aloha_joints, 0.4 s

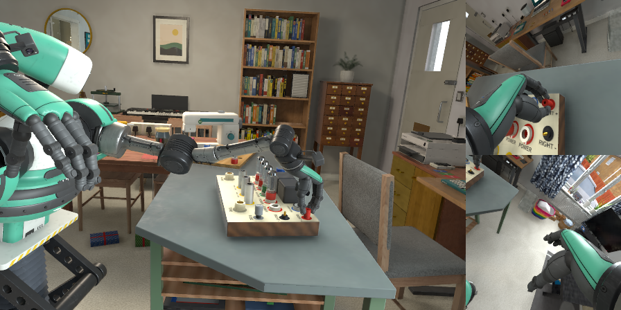R joints 137 92 -72 128 -79 103 -142, 343 -328 286, 1 0 -100, 100 0 1, 96, tips 15 -12 123, 21 106 124, 4 106 125, -13 107 122, -28 104 102. L joints 86 4 -40 44 9 -94 62, 731 169 75, 0 -2 -100, -71 -70 1, 11, tips 14 -33 124, 24 -59 125, 6 -59 125, -10 -40 64, -21 -39 58. Torso joints 199. Base. Camera 643 -729 433, -13 96 -24, 99 15 5
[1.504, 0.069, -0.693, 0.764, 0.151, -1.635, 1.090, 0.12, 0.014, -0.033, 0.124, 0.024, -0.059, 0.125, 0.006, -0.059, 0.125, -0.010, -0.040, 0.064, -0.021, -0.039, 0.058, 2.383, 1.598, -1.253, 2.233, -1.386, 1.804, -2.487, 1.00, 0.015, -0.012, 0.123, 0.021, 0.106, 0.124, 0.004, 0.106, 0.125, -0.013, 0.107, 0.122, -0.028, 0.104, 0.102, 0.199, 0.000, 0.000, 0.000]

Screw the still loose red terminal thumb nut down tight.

[1.397, 0.248, -0.640, 1.011, 0.464, -1.436, 0.485, 0.00, 0.017, -0.052, 0.117, 0.022, -0.052, 0.122, 0.006, -0.050, 0.121, -0.010, -0.040, 0.061, -0.020, -0.039, 0.054, 2.382, 1.599, -1.253, 2.232, -1.386, 1.803, -2.489, 1.00, 0.015, -0.012, 0.123, 0.021, 0.106, 0.124, 0.004, 0.106, 0.125, -0.013, 0.107, 0.122, -0.028, 0.104, 0.102, 0.199, 0.000, 0.000, 0.000]
